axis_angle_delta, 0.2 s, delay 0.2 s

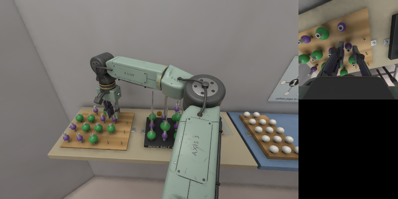R 715 221 69, 0 0 -100, -26 -97 0, 24. Camera 244 8 501, 81 8 -58, 9 -100 0

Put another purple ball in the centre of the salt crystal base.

position: 0.0 0.0 0.0; gripper: 0.8
